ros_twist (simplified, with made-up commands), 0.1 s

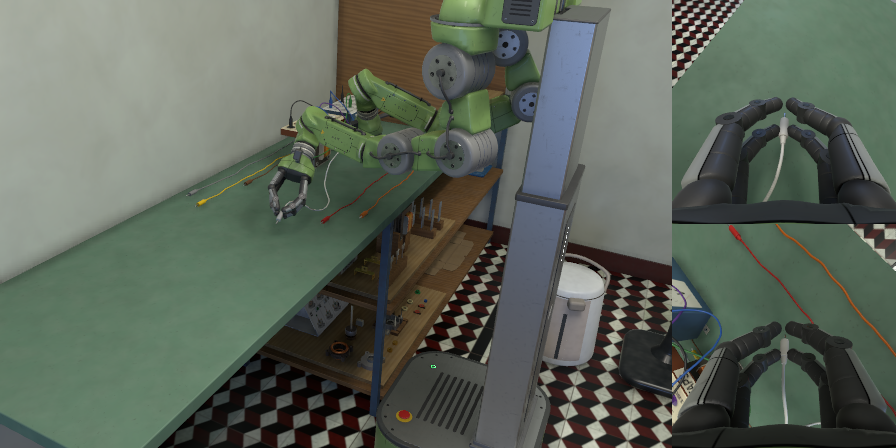R 448 -225 104, 8 -47 -88, -70 60 -39, 3, tips 18 -10 147, 18 10 147, -18 11 147, -18 -11 147. L 478 249 81, -6 73 -68, 94 27 22, 3, tips 18 9 147, 18 -10 147, -18 -11 147, -18 11 147. Base. Camera -272 1453 742, 40 -80 -44, -89 -46 3

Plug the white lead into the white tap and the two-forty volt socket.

right_twist: {linear: {x: 0.006, y: -0.012, z: 0.016}, angular: {x: 0.29, y: -0.40, z: -0.07}}
right_gripper: {position: 0.003}
right_thumb: {thumb_x: 0.000, thumb_y: 0.000, thumb_z: 0.000}
right_index: {index_x: 0.000, index_y: 0.000, index_z: 0.000}
right_middle: {middle_x: 0.000, middle_y: 0.000, middle_z: 0.000}
right_ring: {ring_x: 0.000, ring_y: 0.010, ring_z: 0.000}
left_twist: {linear: {x: 0.037, y: -0.115, z: 0.047}, angular: {x: -0.55, y: -0.30, z: 0.34}}
left_gripper: {position: 0.003}
left_thumb: {thumb_x: 0.000, thumb_y: 0.000, thumb_z: 0.000}
left_index: {index_x: 0.000, index_y: 0.000, index_z: 0.000}
left_middle: {middle_x: 0.000, middle_y: 0.010, middle_z: 0.000}
left_ring: {ring_x: 0.000, ring_y: 0.000, ring_z: 0.000}
cmd_vel: {linear: {x: 0.000, y: 0.000}, angular: {z: 0.00}}
